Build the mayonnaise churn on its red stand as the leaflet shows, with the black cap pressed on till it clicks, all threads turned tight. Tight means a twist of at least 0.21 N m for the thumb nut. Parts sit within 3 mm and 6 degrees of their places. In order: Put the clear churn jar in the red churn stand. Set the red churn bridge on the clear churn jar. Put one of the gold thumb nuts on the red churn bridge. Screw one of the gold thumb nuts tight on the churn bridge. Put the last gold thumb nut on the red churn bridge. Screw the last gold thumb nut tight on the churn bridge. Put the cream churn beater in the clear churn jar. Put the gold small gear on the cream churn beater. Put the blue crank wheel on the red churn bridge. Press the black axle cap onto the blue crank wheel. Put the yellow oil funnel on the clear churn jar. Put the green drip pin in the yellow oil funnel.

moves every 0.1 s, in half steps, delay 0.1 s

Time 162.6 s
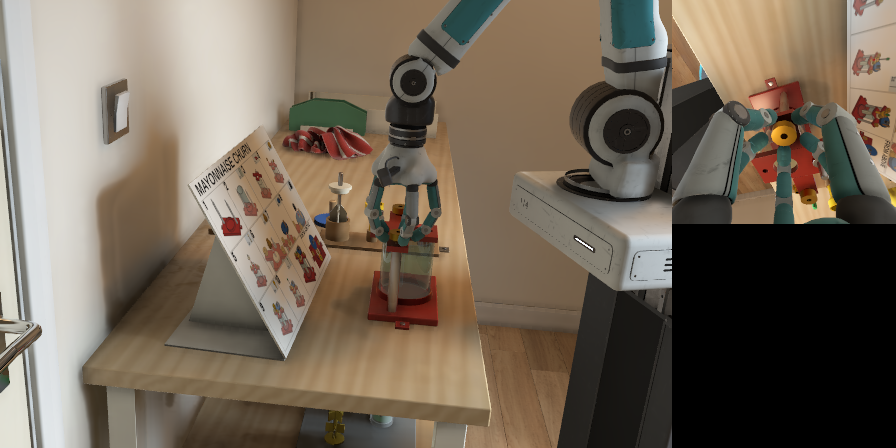C520 R533607541500600500459500591039t500473646i526492647m517523647r484522646l474491646e600468537

R499500502500394500500
R502498501500394500500
R502498501500394500500
R502500501500394500500
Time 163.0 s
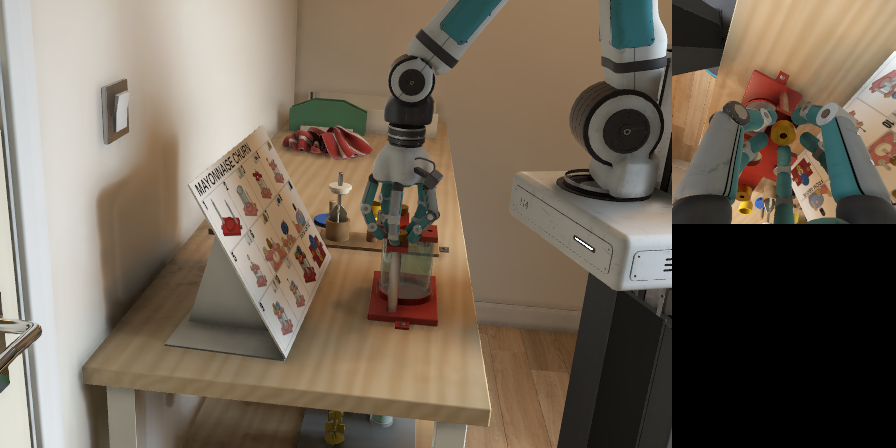C520 R533607542500600500407500536039t500473646i526492647m517523647r484522646l474491646e600468537

R499500502500394500500
R499498502500394500500
R502498501500394500500
R502500501500392500500
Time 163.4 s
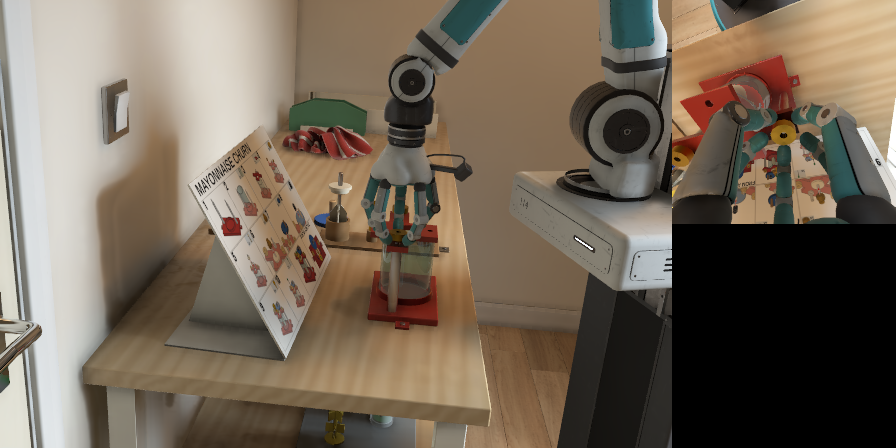C520 R533607542500600500405500468039t500473646i526492647m517523647r484522646l474491646e600468537

R502500501500392500500
R501498503500394500500
R501498503500394500500
R502500501500394500500
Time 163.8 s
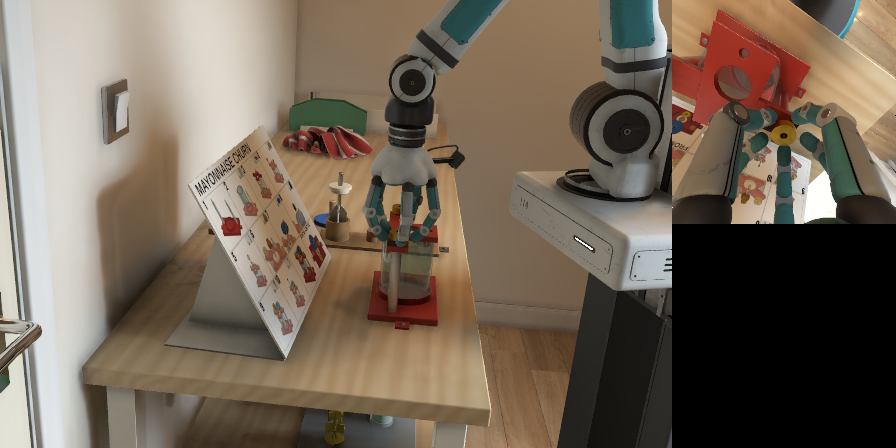C520 R533607542500600500465500406039t500473646i526492647m517523647r484522646l474491646e600468537

R500500500500394500500
R500498500500394500500
R501498503500394500500
R501500503500394500500
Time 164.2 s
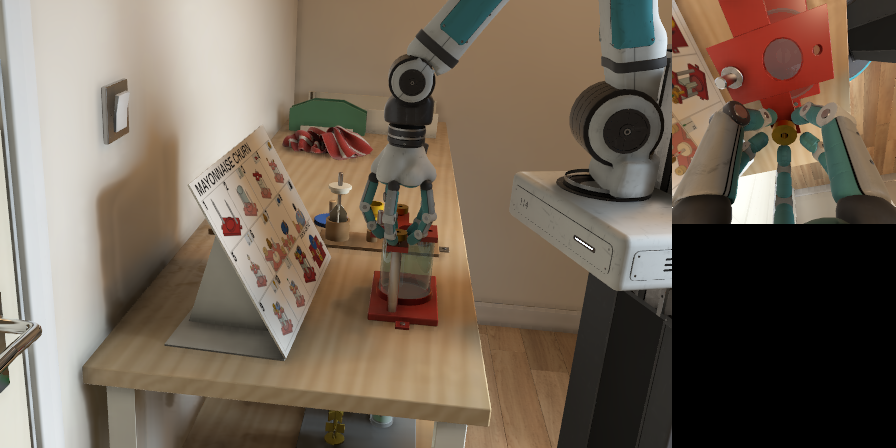C520 R533607541500600500542500409039t500473646i526492647m517523647r484522646l474491646e600468537

R502500501500394500500
R502498501500396500500i499500500m499499499
R502500501499426502500t500504500i496501500m497496499r502497500l503501500
R501502503499466502500t500507500i493502500m495493500r504494500l506502500
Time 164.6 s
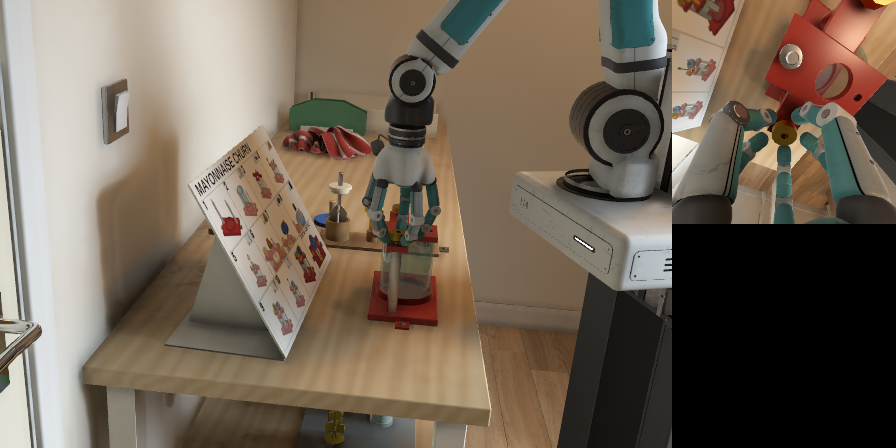C520 R533607542500600500593500463038t500473646i526492647m516522647r484522646l474491646e600468537

R501502503500492500500t500510500i490503500m494491500r506492500l509503500
Rt500505500i495502500m497496500r503496500l509503500
R500500500t500499500i499500500m500499500r500500499l504502500
Rt500504498i493502497m496494497r504494497l504502498
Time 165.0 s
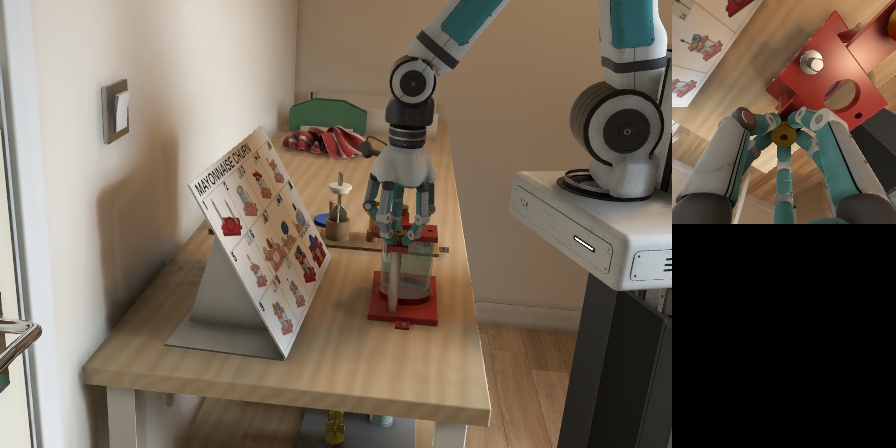C520 R533607542500600500595500470026t500480647i520494648m513517648r487518648l480493647e600468537

R502502501500502500500t500510495i486504492m491488492r508488493l510503493
R502500501500532500500t500514493i480506488m487483489r512483490l516505490
R502500501498574499500t500514493i480507489m488484489l517506490
R500500500498598499500r511484490
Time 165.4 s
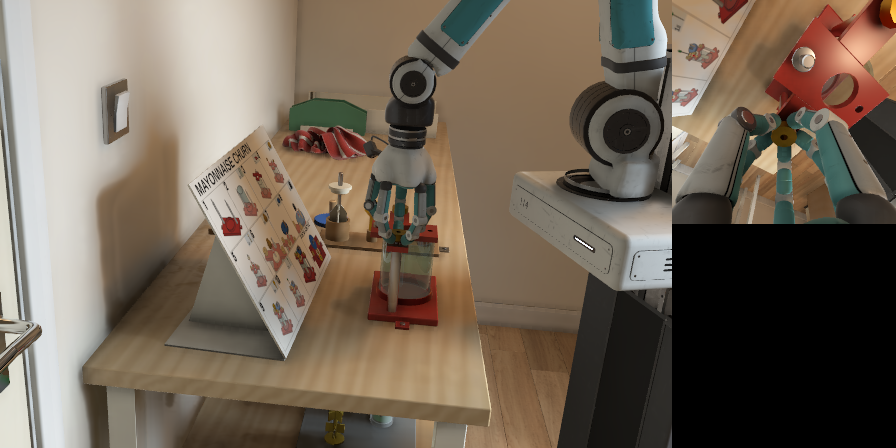C520 R533607542500600500585500447024t500480647i519494647m512516647r489517647l481493646e600468537

R500498500500606500500i481506489l516506491
R500498500500606500500
R500500500500606500500
R500500500500608500500
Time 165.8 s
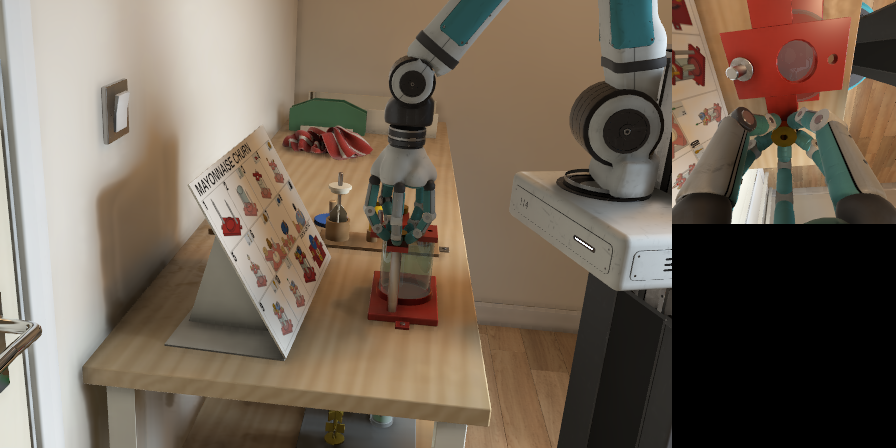C520 R533607542500600500523500403024t500480647i519494647m512516647r489517647l481493646e599468537

R500498500500608500500
R499498502500606500500
R499498502500606500500
R500498500500606500500
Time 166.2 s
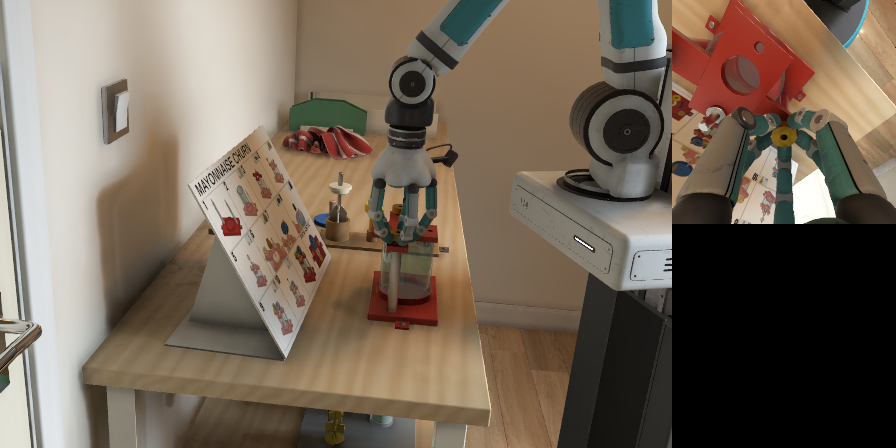C520 R533607542500600500455500411024t500480647i519494647m512516647r489517647l481493646e599468537

R500498500499606502500
R499498502499606502500
R499498502500608500500
R499498502500608500500
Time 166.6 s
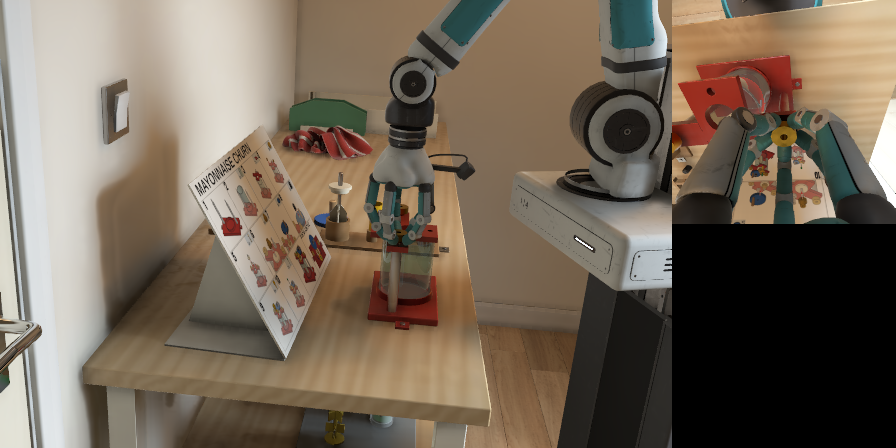C520 R533607542500600500402500478024t500480647i519494647m512516647r489517647l481493646e599468537

R499498502500606500500
R499498502500606500500r509484490
R500498500500606500500
R502498501499606502500
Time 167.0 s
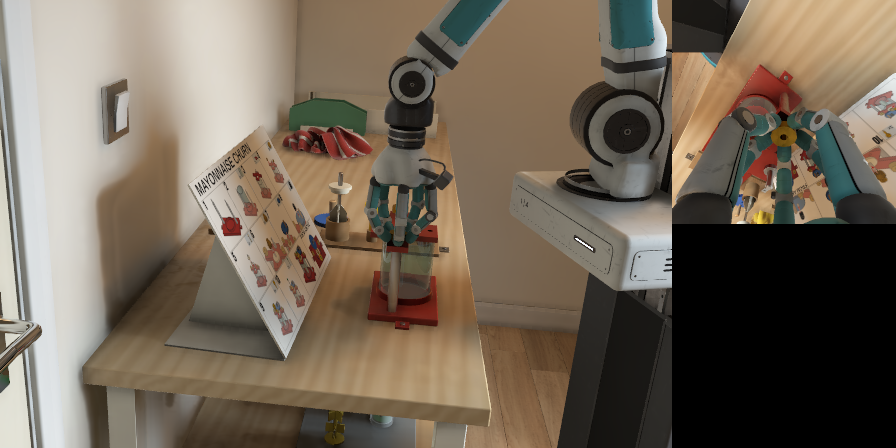C520 R533607542500600500416500554024t500480647i519494647m512516647r488516647l481493646e599468537

R501498503499606502500
R501498503500606500500
R501498503500606500500
R502498501500608500500
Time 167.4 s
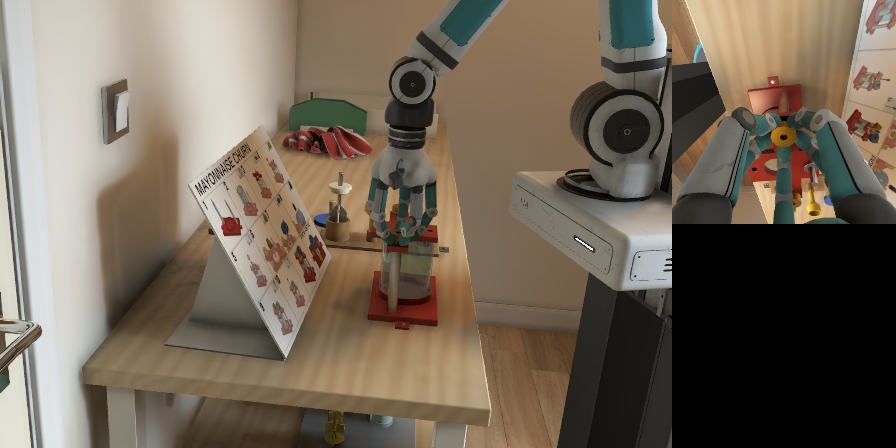C520 R533607542500600500469500595024t500480647i519494647m512516647r488516647l481493646e599468537

R502498501500608500500
R502498501500606500500
R502498501500606500500
R502498501500606500500
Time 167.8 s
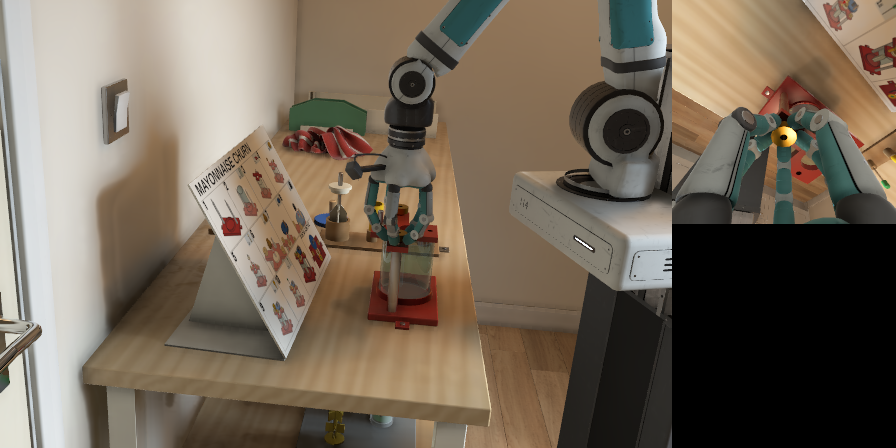C520 R533607542500600500554500584024t500480647i519494647m512516647r488516647l481493646e599468537

R502498501500606500500i480505489r510484490l516507490
R502498501500606500500
R500498500500590500500t500509496i488503494m493490495r506490495l510504495
R500496500500550500500t500501499i498501499m499498499r501498499l502500499
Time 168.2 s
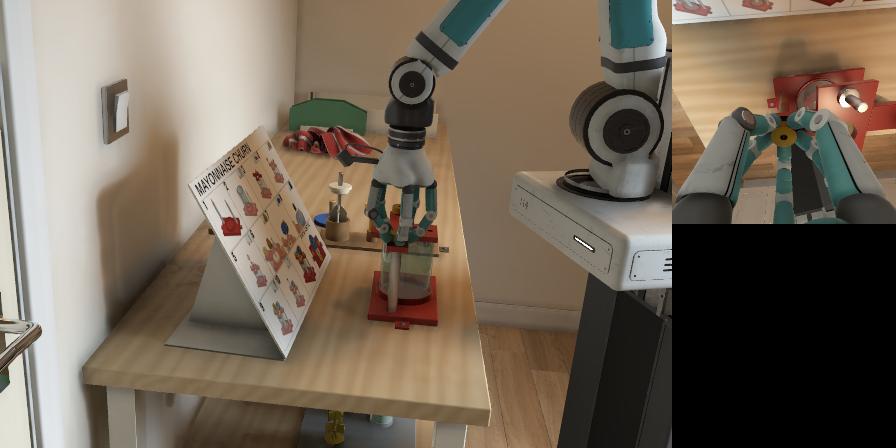C520 R533607542500600500595500532024t500480647i519494647m512516647r488517647l481493646e599468537

R502496501500516500500t500499500i501500500m500501500r499500500l500499500
Rl499499500
R502496501500484500500t500500499i500500499m500500499r499500499
R499498502500444500500t500499499i500500499m500501499r499500499l499500499
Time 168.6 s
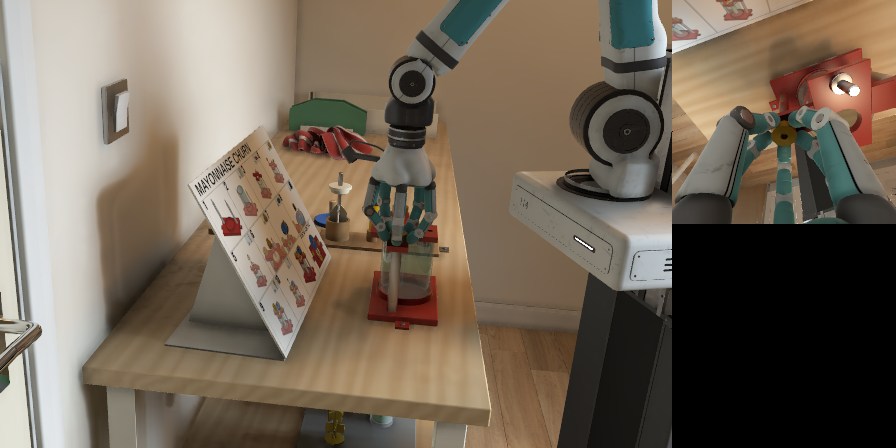C520 R533607542500600500597500522028t500478647i521493647m513518647r487518647l479492647e600468537

R499498502500408500500t500496499i503499499m502503499r498503499l496499499
R502498501500394500500t500494500i506498499m504505499r497505500l494499500
R502498501499394502500i505498500
R502500501499394502500m502502500r499502500
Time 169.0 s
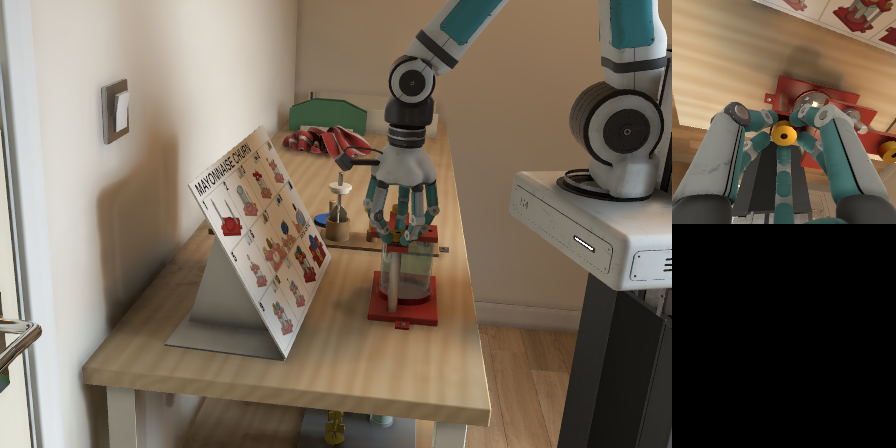C520 R533607542500600500566500575036t500474646i524492646m515521646r485521646l475491646e600468537

R501500503500394500500l499500500
R501500503500394500500
R502500501500394500500
R502498501500394500500
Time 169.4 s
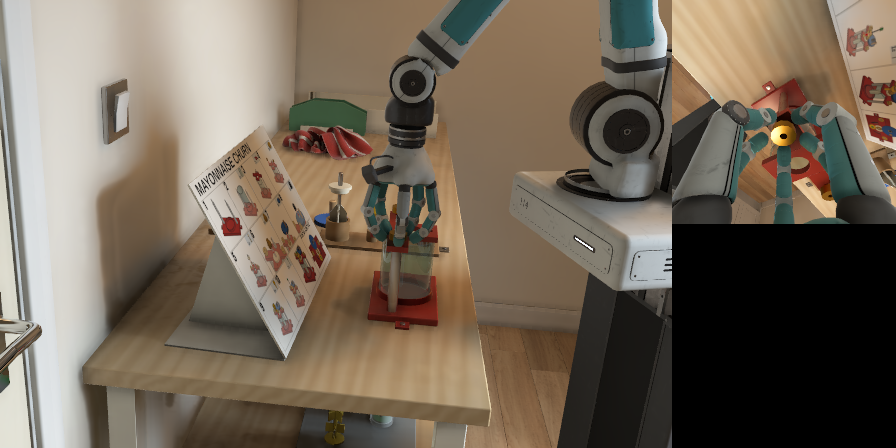C520 R533607542500600500493500600039t500472646i526491646m516522646r484522646l474491646e600468537

R500498500500394500500
R499498502500394500500
R501500503500394500500
R501500503500394500500
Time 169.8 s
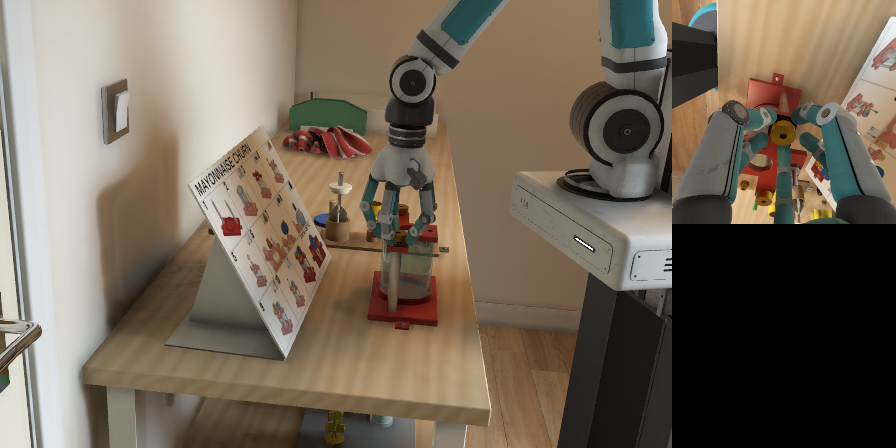C520 R533607542500600500419500558039t500472646i526491646m516522646r484522646l474491646e600468537

R502500501500394500500
R502498501500394500500
R502498501500394500500
R502498501500392500500
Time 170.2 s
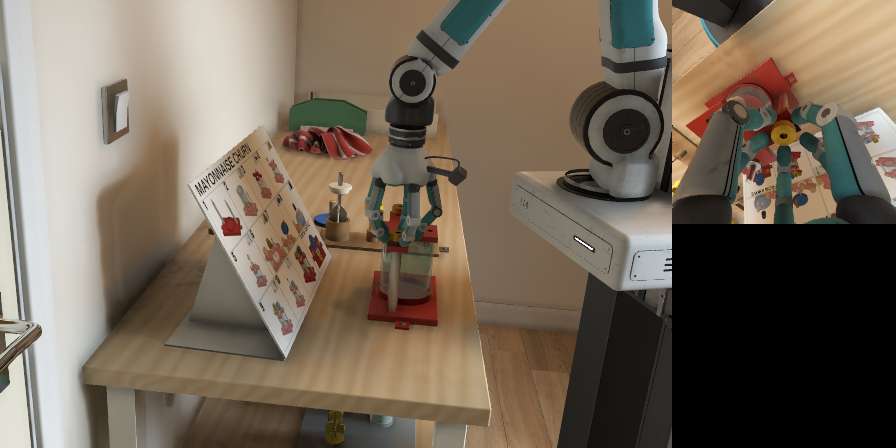C520 R533607542500600500400500493039t500472646i526491646m516522646r484522646l474491646e600468537

R499500502500392500500
R499500502500394500500
R502500501502394501500
R502498501502394501500
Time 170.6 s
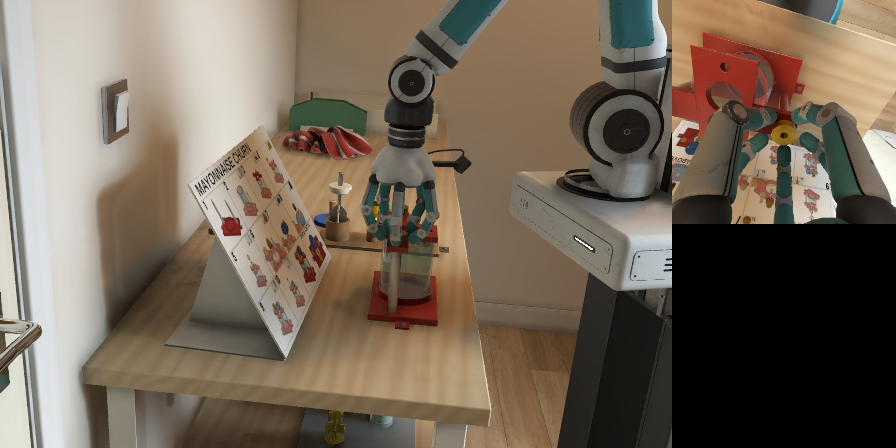C520 R533607542500600500443500418039t500472646i526491646m516522646r484522646l474491646e600468537

R502498501500394500500
R501498503500394500500
R501500503500394500500
R502500501500394500500
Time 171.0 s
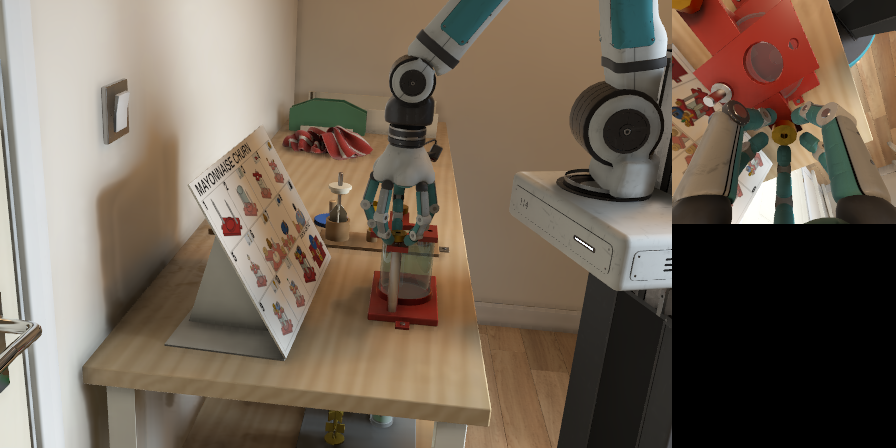C520 R533607542500600500508500400039t500472646i526491646m516522646r484522646l474491646e600468537

R500500500500394500500
R500498500500394500500
R501498503500394500500
R501500503500398500500t500501500i499501500r500499500l501500500
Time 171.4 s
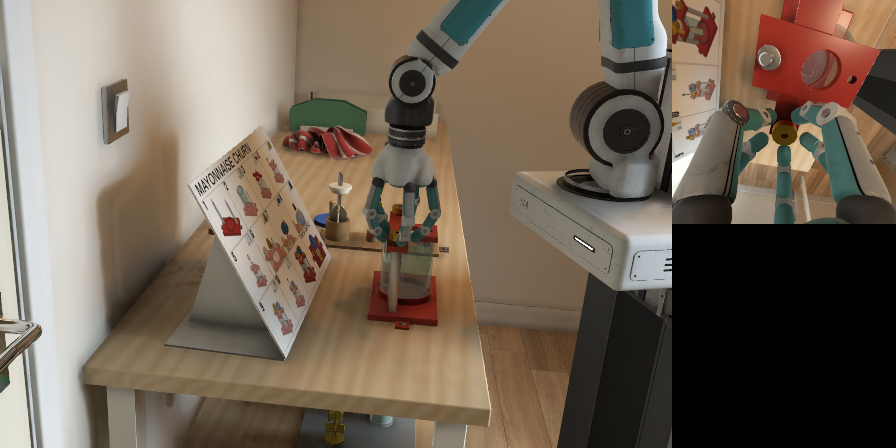C520 R533607542500600500582500443039t500472646i526491646m516522646r484522646l474491646e600468537

R502502501500434500500t500504500i496502500m498497500r502496500l504501500
R502502501500474500500t500508500i492503500m496494500r504494500l507502500
Rt500510500i490503500m494492500r506492500l509503500
Rt500501499i497501499m499499499r502498499l502501499
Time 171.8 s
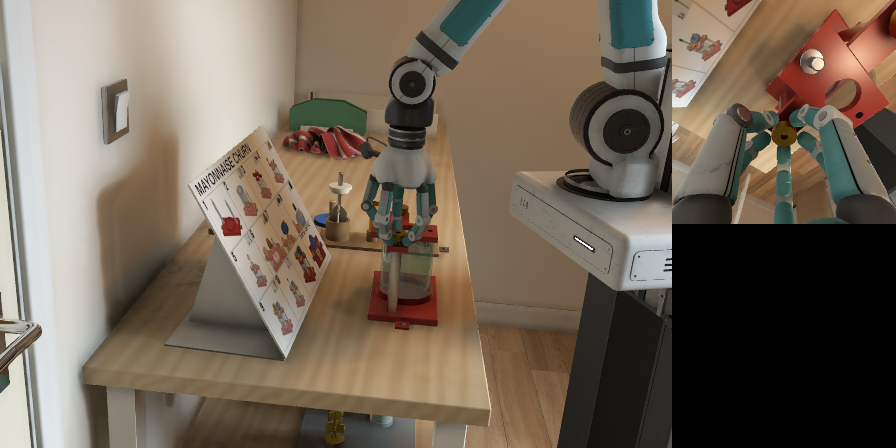C520 R533607542500600500595500470029t500478647i521493647m514519646r486518647l478493647e599468537

Rt500504497i493502495m496495496r505494495l506502496
Rt500509494i486504491m493490492r509488491l512504492
Rt500512494i483505490m491488492r510486490l516505491
Rl514505492
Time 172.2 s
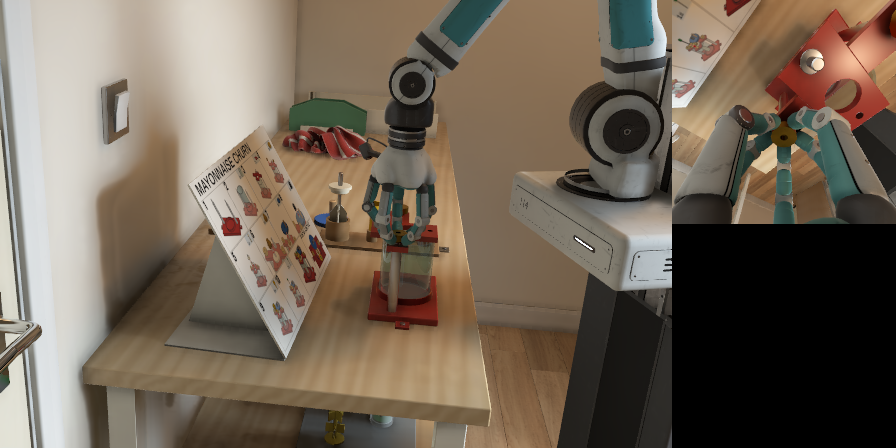C520 R533608542500600500595500470024t500480645i519494646m512516644r488517645l481493645e599468537

R500498500500520500500t500510495r509487492
R500498500500560500500t500506497i489503495m495494497r506491495l508503496
R499498502499592502500i488503494m495493496r506490494l509503495
R502498501499606502500t500508496i486504493m493491495r507488494l511504495
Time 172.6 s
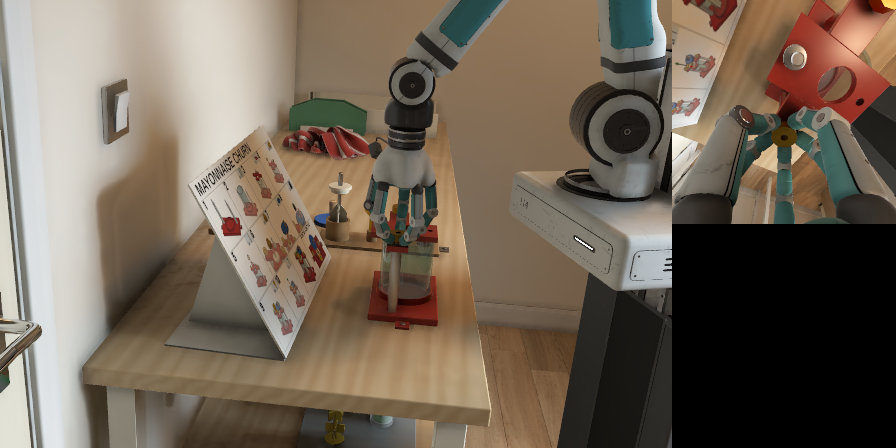C520 R533608542500600500577500436025t500480645i520494646m513516645r488517645l481494645e599468537

R502498501500608500500t500510495i484505491m491489493r508486492l513504493
R499498502500606500500l514504493
R499498502500606500500
R500498500500606500500
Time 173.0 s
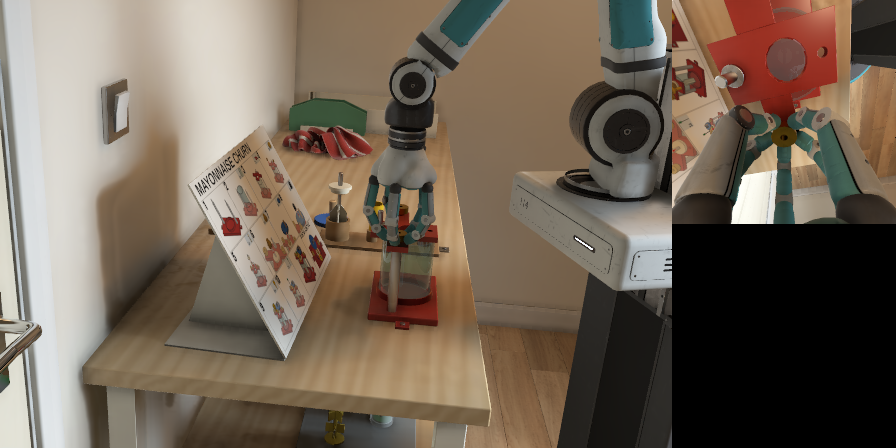C520 R533608542500600500509500400024t500480645i519494646m512516645r488516646l481493645e599468537

R500498500500606500500
R501498503500606500500
R501498503500608500500
R500498500499608502500
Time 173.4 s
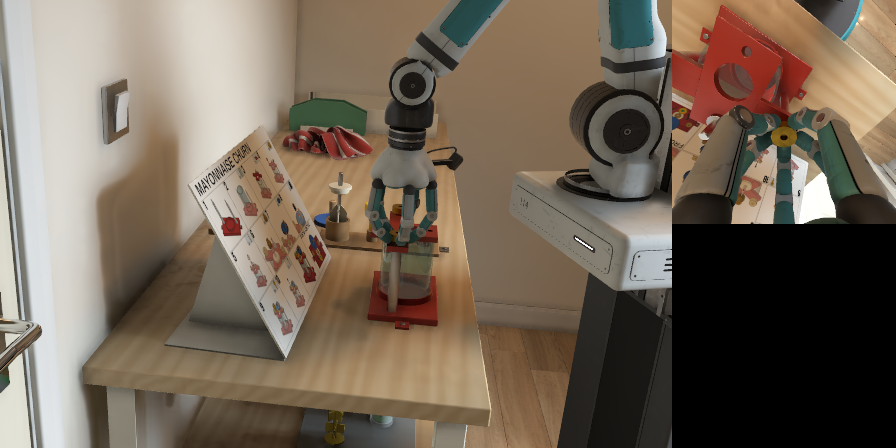C520 R533608542500600500435500424024t500480645i519494646m512516645r488516646l481493645e599468537

R502498501499606502500
R501498503498606499500
R499498502498606499500
R500496500500606500500i484504491m493490494r508486491
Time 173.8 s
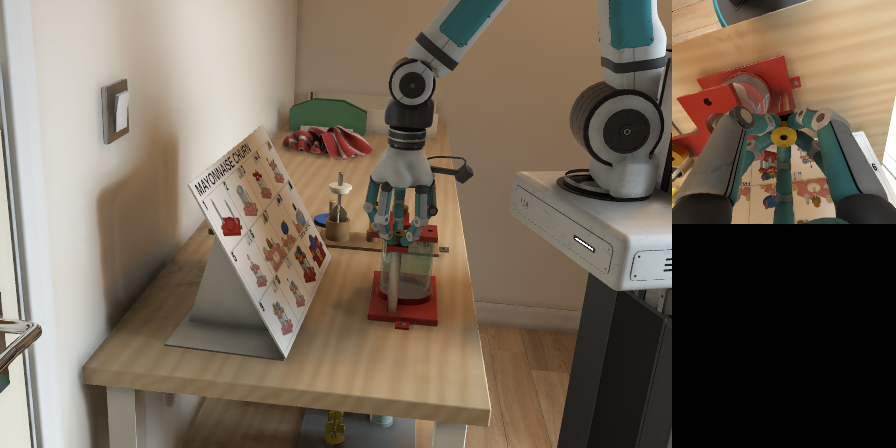C520 R533608542500600500400500492024t500480645i519494646m512516645r488516645l481493645e599468537

R502496501500606500500
R502498501500608500500
R502498501500608500500
R502496501500606500500
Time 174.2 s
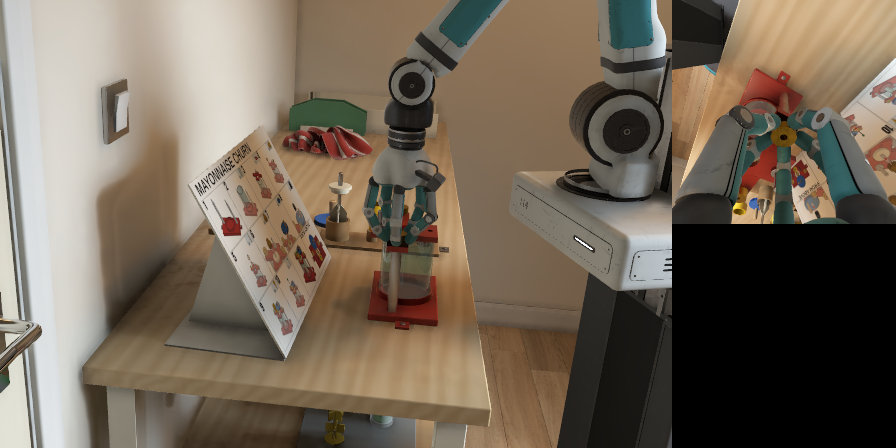C520 R533608542500600500418500558024t500480645i519494646m512516645r488516645l481493645e599468537

R500496500500606500500
R500496500500606500500
R502496501499606502500
R500496500499606502500
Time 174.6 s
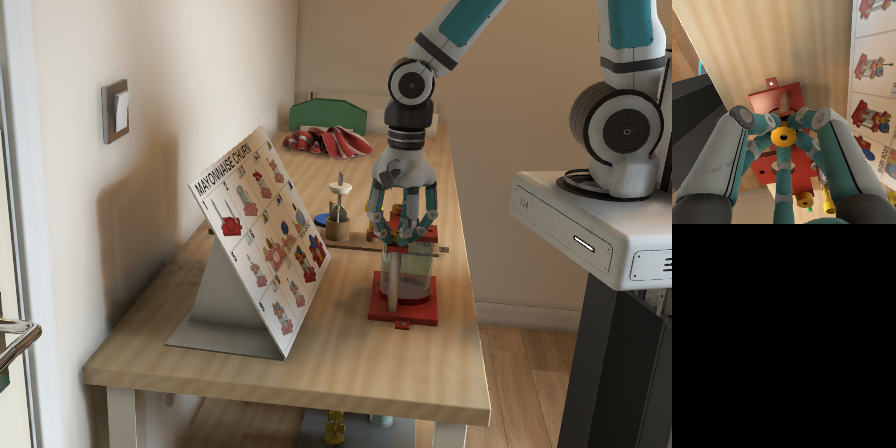C520 R533608542500600500492500600024t500480645i519494646m512516645r488516646l481493645e599468537

R500496500500606500500
R500496500500606500500
R500496500500608500500
R500496500500608500500
